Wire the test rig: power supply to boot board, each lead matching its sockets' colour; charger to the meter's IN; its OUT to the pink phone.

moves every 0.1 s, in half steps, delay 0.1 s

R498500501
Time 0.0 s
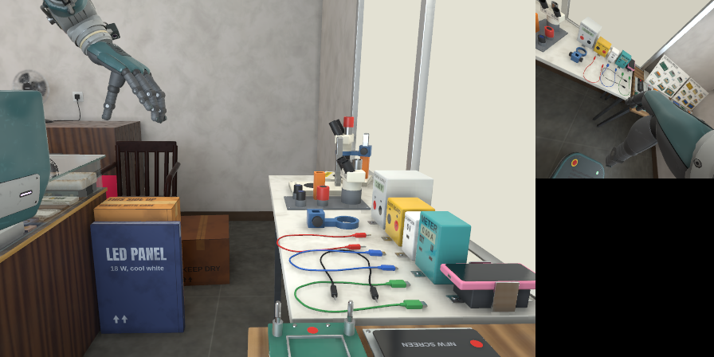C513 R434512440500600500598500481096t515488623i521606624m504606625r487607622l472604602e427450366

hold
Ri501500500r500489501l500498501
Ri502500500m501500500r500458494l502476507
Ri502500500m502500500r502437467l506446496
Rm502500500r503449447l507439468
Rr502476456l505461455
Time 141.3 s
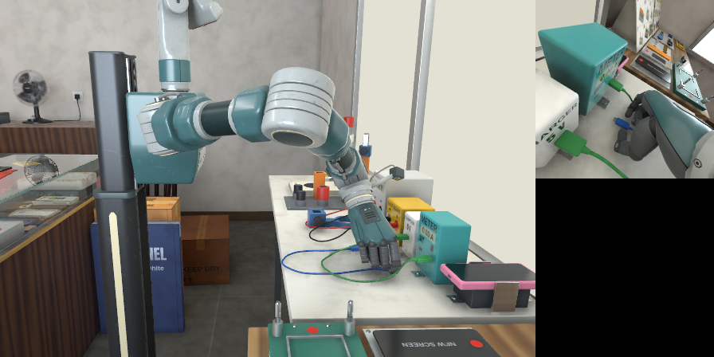C513 R560590432520598502513499401013t517527607i517567608m506543574r490540566l479539559e511507394

R498508501
R499508503
R498498501
hold
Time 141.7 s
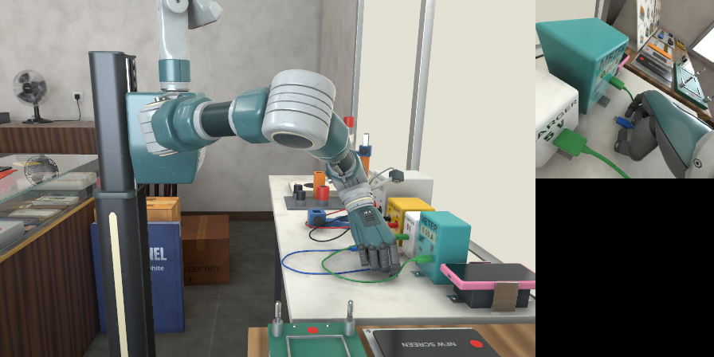C513 R560592432521598502513499401012t517528606i517567608m506543574r490540566l479539559e511507394

hold
R499498503
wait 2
R499500503
Rt500503500i500497500
Rt500505500i500495500
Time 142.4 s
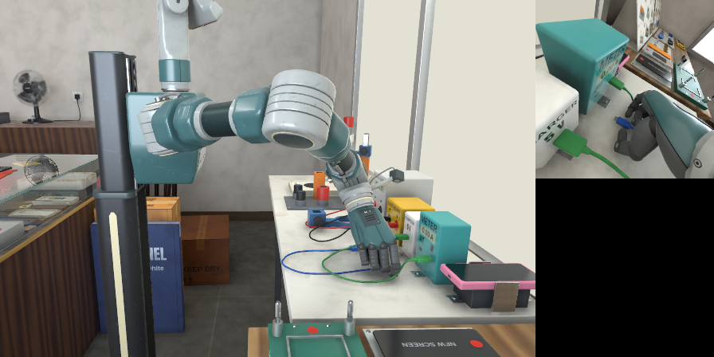C513 R560591432520598502513499401013t517527606i517567608m506543574r490540566l479539559e511507394

R498500501
Ri500495500
Rt500502500i500495500
Ri500495500
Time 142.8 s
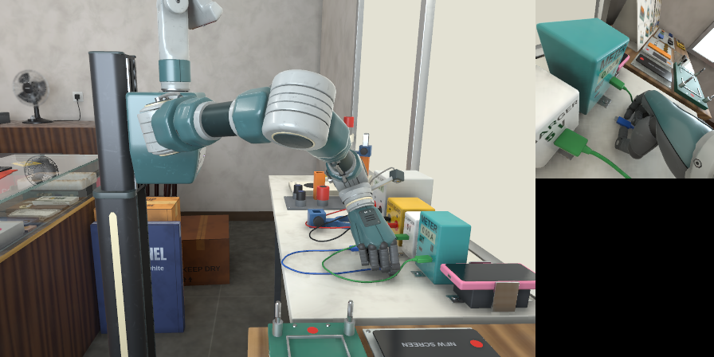C513 R560591432520598502513499401005t517532606i518561608m506543574r490540566l479539559e511507394

Rt500502500i501495500
Rt500499500i500499500
Rt501506497i502493496m500500498r500500499l500500499
Rt502513493i503487492m500500497r500500497l501500497
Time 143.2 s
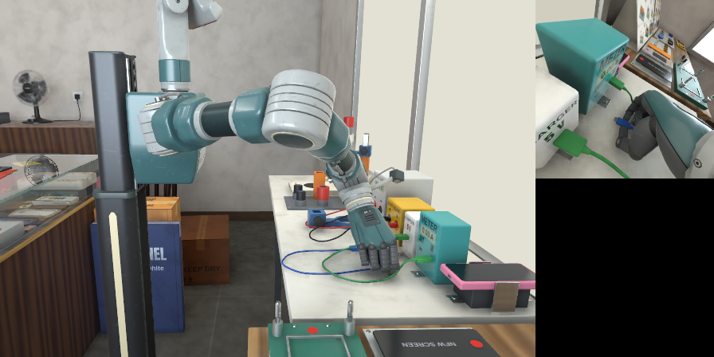C513 R560591432520598502513499401003t517532607i518558608m506543574r490540566l479539559e511507394

R497498503t502517491i503484490m500500497
R495490502t501515492i503485491m500500497r500500497
R493476499t501511495i502489494m500500497r500500497l501501498
R486450489501502497500t501508496i502491495m500500497l500500498
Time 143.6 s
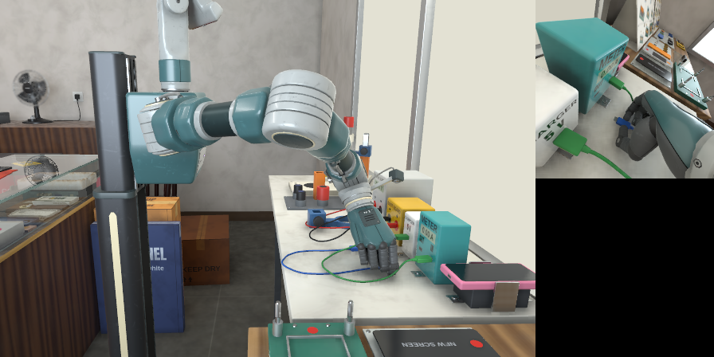C513 R560590432520598502513499401001t518534606i519557608m507543570r490540562l479539556e510506393

R475430474502502495500i502491495m500500497r500500497l500500498
R465432450501504488500m500500497r500500497l500500498
R461450430500506485500m500500497l500501498
R459472417501508482500t501509496i501490495m500500497r500501498l500501498
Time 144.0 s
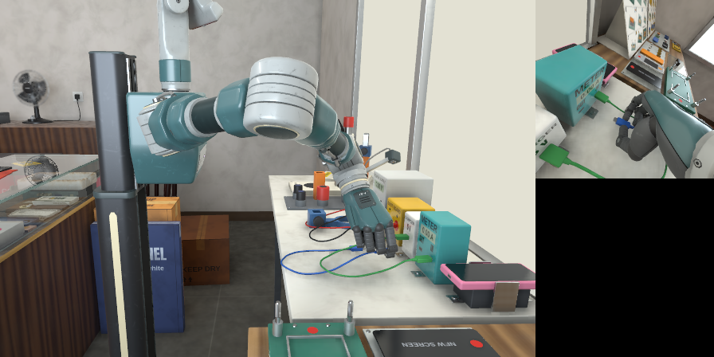C513 R555578424526596503511500401001t518534606i520557608m507544567r490540559l479540553e497503382

R461490417501508482500t501508496i501491495r500501498
R466502428501506482500m500501498l500501499e409546446
R471510443501504487500r499501499l500501499
R478510459500504491500
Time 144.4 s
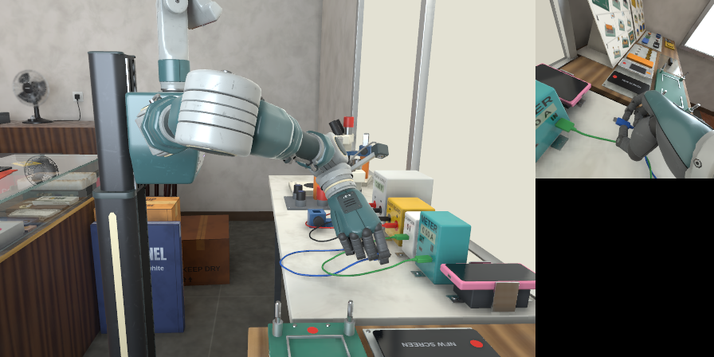C513 R548576408538592502506500400002t518534606i520557609m507544564r490541557l478541552e478511370

R486506473499502494500
R493502488498502496500m500501499r500502499
hold
hold
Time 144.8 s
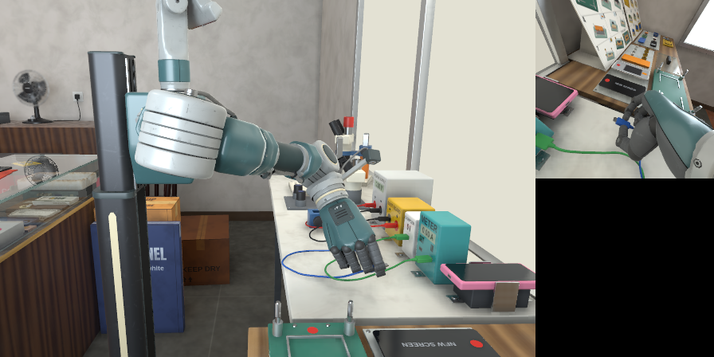C513 R546577403542591502504500400002t518534606i520557609m507545563r490542556l478542551e474513368

hold
hold
R525502502500502509500
R556506504500502520500
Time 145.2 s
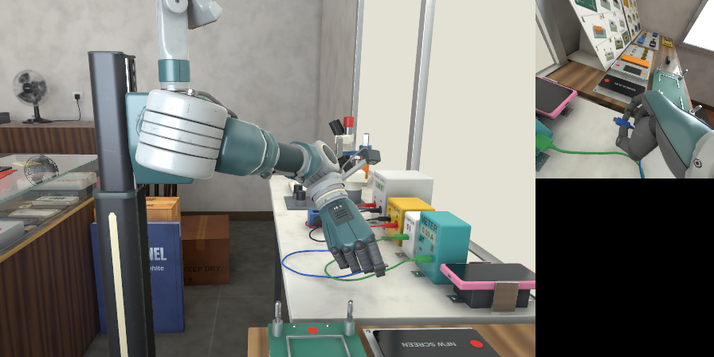C513 R547577403540592501503500400002t518534606i520557609m507545562r490543556l478542551e476512369

R583510505499504527500t501509495i501490494
R589510505498504529500t500508496i500491495
R580508502498504525500t501510495i501490494
R562506501499502518500t501512494i502488493
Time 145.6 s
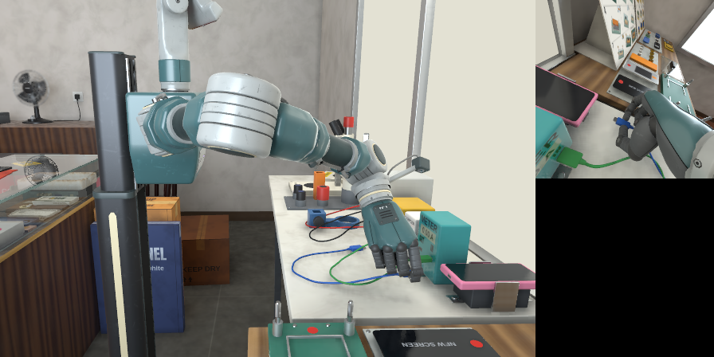C513 R564580403521598499501499400002t518534607i519557609m507545562r490543556l478542551e494507379

R538504503500502511500t501514493i503486492
R523500503t501509495i498491494
R510498502t502508496i495492495
hold
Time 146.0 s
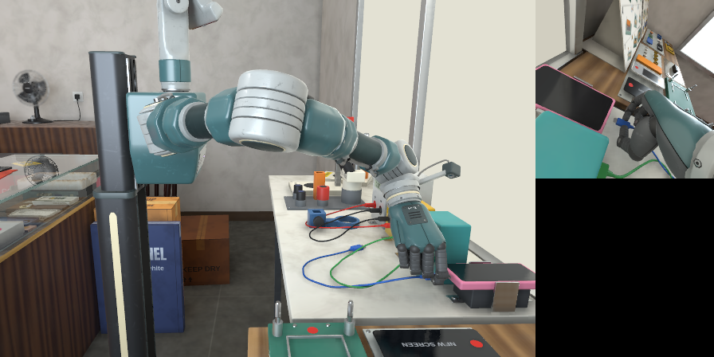C513 R570581403516599499500499400002t517534607i518557609m507545562r490543556l478542551e500507383

hold
hold
hold
R501500502499494498500
R505500502498490496500
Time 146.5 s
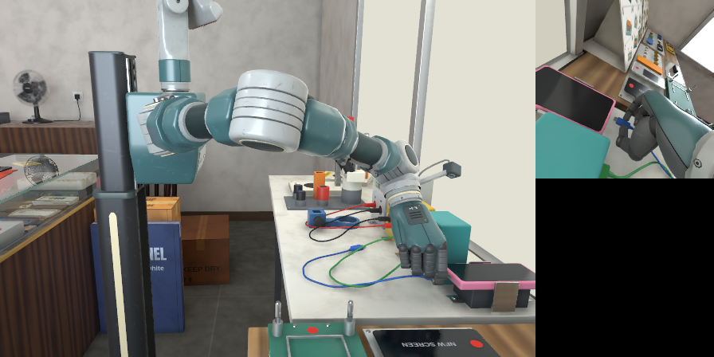C513 R571581403516599499501499400002t518534607i518557609m507545562r490543556l478542551e499507383

R505498502
R504498500
R505498502
R505498502
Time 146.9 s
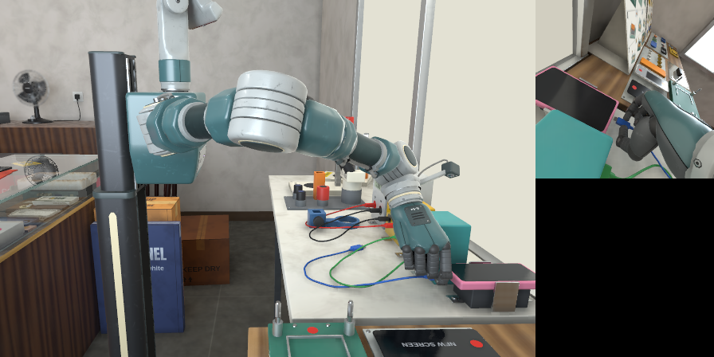C513 R572581403517598499504499400002t518534607i518557609m507545562r490543556l478542551e500507383

R506498504
R505498502
R508498503502498499500i502490494
R510498502t501511495i502488493
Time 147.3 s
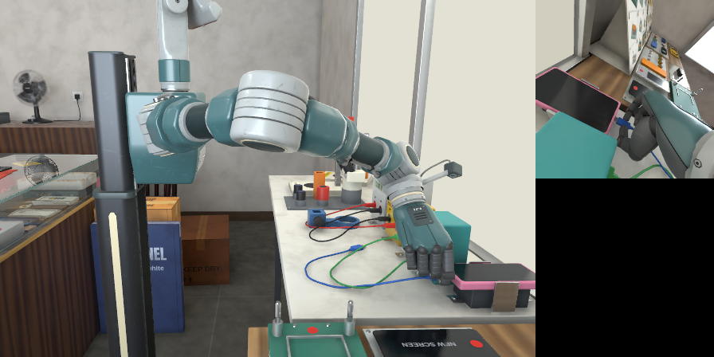C513 R573582403517599500505499400002t517534607i518557609m507545562r490543556l478542551e500507384

Rt502512493i503487491
Rt502514492i503485490
Rt504516491i504484489
R504496505t504517490i504482488
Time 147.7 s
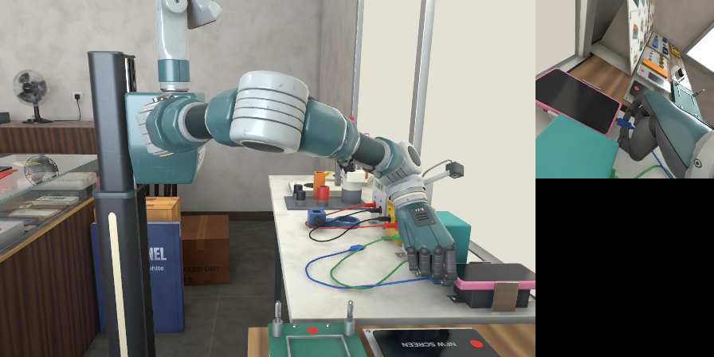C513 R574582403517598500505500400002t516534606i519557609m507545562r490543556l478542551e500507384

hold
hold
hold
hold
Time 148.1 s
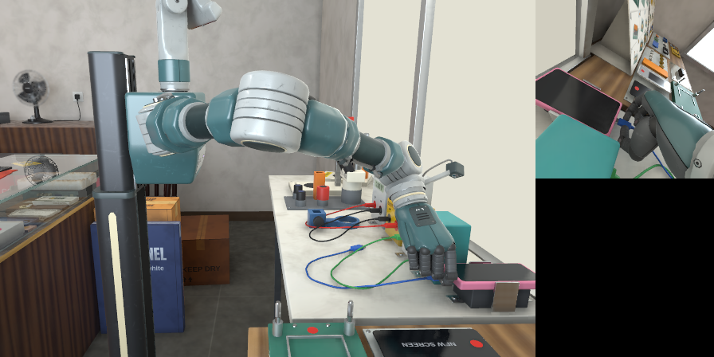C513 R574582403517598500505500400002t516534606i518557609m507545562r490543556l478542551e500507384

hold
hold
R506498504t505519489i505480486
R509498505t505521487i505479484
R511496506
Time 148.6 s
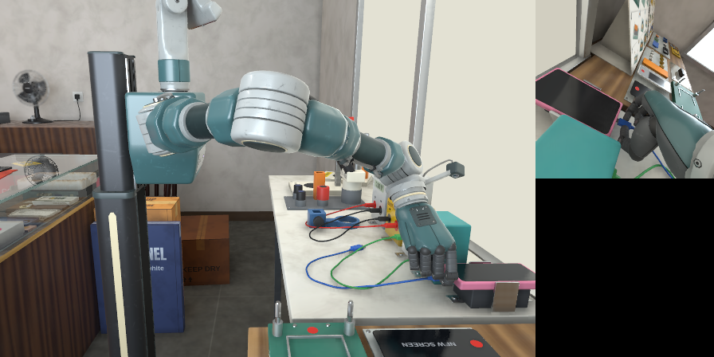C513 R574582403517599500505499400002t516534606i518557609m507545562r490543556l478542551e501507384

R516496506
R518496505
R513496505
R511496506
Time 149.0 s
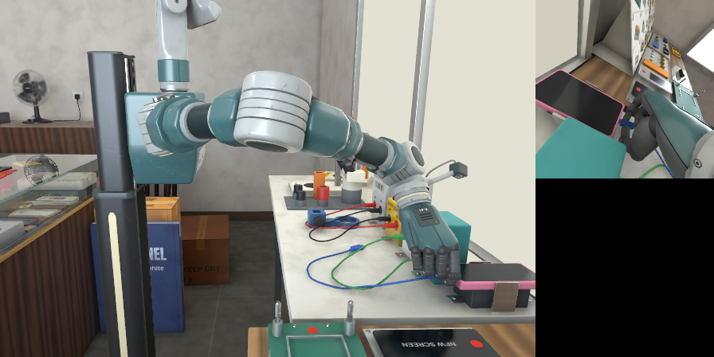C513 R575582403517599500505499400001t514535606i519556608m507545562r490543556l478542551e502507385

hold
hold
R501500502500500500500
hold
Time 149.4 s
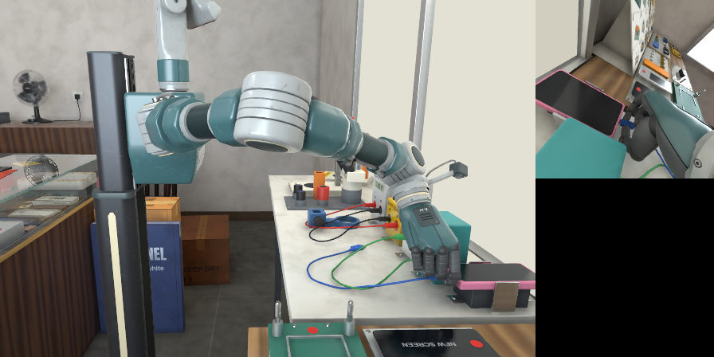C513 R575582403517598500505499400001t514535606i519556608m507545562r490543556l478542551e502508385

hold
hold
R498498501
hold
hold
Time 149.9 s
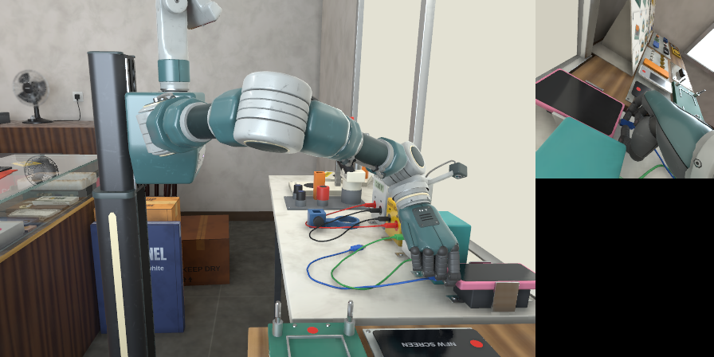C513 R575582403517599500505500400001t515535606i519556608m507545562r490543556l478542551e501508384

hold
R498498501t506520488i504481487
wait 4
Rt503512494i502488494
Rt500501500i500498500
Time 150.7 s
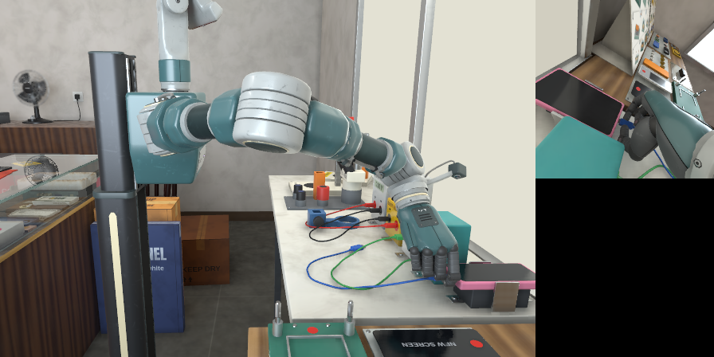C513 R575582403517599500505500400001t516535606i519556608m507545562r490543556l478542551e501508384

Rt500499500i500501500
Rt500498499i500501499
Rt501498500i500501499
Rt501497500i500502499
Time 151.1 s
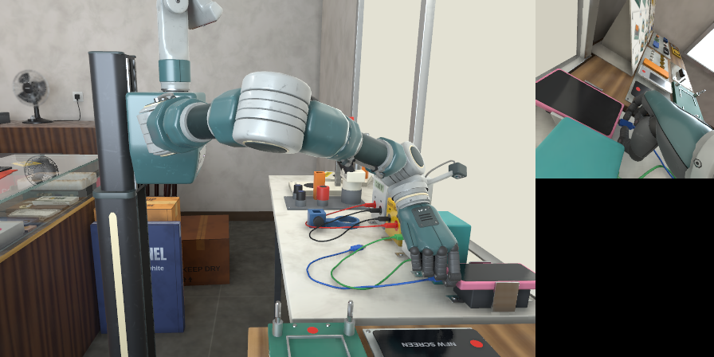C513 R575582403517599500505500400004t516532606i519558608m507545562r490543556l478542551e501508384

Rt501497500i500503500
Ri500502500
R500498504t501500500i499502500m500499503r500499502l500499501
R505496507t501502500m500498507r500497503l500499504
